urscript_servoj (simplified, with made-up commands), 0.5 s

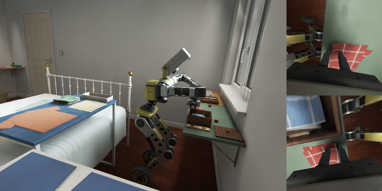R joints 96 9 -99 110 -87 80 10, 314 35 781, 0 0 -100, -100 0 0, 27. L joints 113 74 -120 133 -84 70 -35, 316 233 783, 0 -20 -98, 100 -1 0, 27. Torso joints 255. Base. Camera 315 -1432 1287, -30 92 -26, 94 33 6
right: servoj([1.6803, 0.1547, -1.7332, 1.9189, -1.5170, 1.3957, 0.1825])
right: rq_move(192)
left: servoj([1.9721, 1.2835, -2.0982, 2.3135, -1.4679, 1.2235, -0.6075])
left: rq_move(193)
set_torso([0.255])
set_base([0.000, 0.000, 0.0000])

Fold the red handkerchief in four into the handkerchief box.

right: servoj([1.7378, 0.0901, -1.6293, 1.8428, -1.4186, 1.4808, -0.0501])
right: rq_move(185)
left: servoj([2.0956, 1.4484, -1.9820, 2.3013, -1.3182, 1.4598, -0.7404])
left: rq_move(177)
set_base([0.000, 0.000, 0.0001])
